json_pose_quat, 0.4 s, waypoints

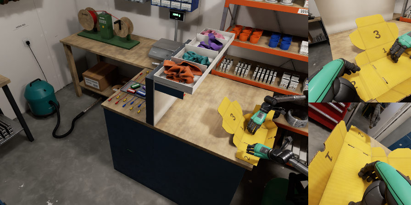R 474 -11 878, 1 -2 -100, 28 96 -1, 65, tips 15 7 124, 21 88 125, 4 86 125, -12 86 122, -27 88 109. L 422 234 941, -2 -51 -86, -99 12 -5, 94, tips 15 9 124, 21 -98 126, 4 -102 125, -13 -103 121, -28 -102 104. Base. Camera 532 1271 1982, 39 -67 -63, -86 -51 1
{"right": {"position": [0.474, -0.011, 0.878], "rotation": [0.008, 0.139, 0.990, -0.008], "gripper": 0.065, "thumb": [0.015, 0.007, 0.124], "index": [0.021, 0.088, 0.125], "middle": [0.004, 0.086, 0.125], "ring": [-0.012, 0.086, 0.122], "little": [-0.027, 0.088, 0.109]}, "left": {"position": [0.422, 0.234, 0.941], "rotation": [0.184, 0.635, -0.726, 0.192], "gripper": 0.094, "thumb": [0.015, 0.009, 0.124], "index": [0.021, -0.098, 0.126], "middle": [0.004, -0.102, 0.125], "ring": [-0.013, -0.103, 0.121], "little": [-0.028, -0.102, 0.104]}, "base": [0.000, 0.000, 0.000]}

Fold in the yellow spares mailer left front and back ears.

{"right": {"position": [0.474, -0.014, 0.871], "rotation": [0.005, 0.143, 0.990, -0.016], "gripper": 0.063, "thumb": [0.015, 0.008, 0.124], "index": [0.020, 0.085, 0.126], "middle": [0.004, 0.085, 0.126], "little": [-0.028, 0.089, 0.109]}, "left": {"position": [0.395, 0.227, 0.929], "rotation": [0.205, 0.608, -0.712, 0.286], "index": [0.021, -0.104, 0.125], "ring": [-0.013, -0.103, 0.122], "little": [-0.028, -0.102, 0.103]}, "base": [0.000, -0.001, 0.000]}
